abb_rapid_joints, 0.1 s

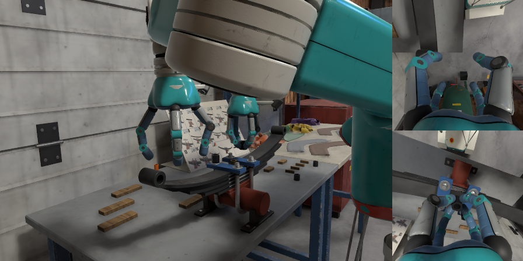R joints 95 17 -66 86 -87 97 -147, 393 50 208, -1 0 -100, 56 83 0, 14, tips 0 -14 123, 14 0 123, 0 13 123, -15 0 123. L joints 71 89 -49 118 -73 99 -93, 375 367 259, -1 -1 -100, -78 -63 1, 77, tips 0 45 123, 45 0 123, 0 -45 123, -45 0 123. Torso joints 428. Base. Camera 77 765 381, 53 -83 -17, -84 -54 -3
T_ROB_R: MoveAbsJ [95.0,16.5,-65.8,85.9,-86.9,97.0,-147.4], vmax, fine, tool0;
T_ROB_R: g_MoveTo 14.5;
T_ROB_R: Set_thumb [0.0,-14.4,122.9];
T_ROB_R: Set_index [14.0,0.0,122.9];
T_ROB_R: Set_middle [0.0,13.4,123.1];
T_ROB_R: Set_ring [-15.2,0.0,123.0];
T_ROB_L: MoveAbsJ [70.8,88.7,-49.1,117.7,-73.3,99.0,-92.9], vmax, fine, tool0;
T_ROB_L: g_MoveTo 76.7;
T_ROB_L: Set_thumb [0.0,45.0,122.8];
T_ROB_L: Set_index [44.7,0.0,123.2];
T_ROB_L: Set_middle [0.0,-45.2,123.2];
T_ROB_L: Set_ring [-45.3,0.0,123.2];
Set_torso [428.3];
Set_base [0.0,0.0,0.0];

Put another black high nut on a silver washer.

T_ROB_R: MoveAbsJ [96.8,10.6,-66.4,77.4,-87.9,96.0,-162.5], vmax, fine, tool0;
T_ROB_R: g_MoveTo 0.2;
T_ROB_R: Set_thumb [0.0,-5.8,118.6];
T_ROB_R: Set_index [0.5,-0.5,115.8];
T_ROB_R: Set_middle [0.0,1.2,116.6];
T_ROB_R: Set_ring [-2.2,-1.0,116.9];
T_ROB_L: g_MoveTo 76.5;
T_ROB_L: Set_thumb [0.0,45.4,122.8];
T_ROB_L: Set_index [44.5,0.0,123.2];
T_ROB_L: Set_middle [0.0,-45.0,123.2];
T_ROB_L: Set_ring [-45.0,0.0,123.2];
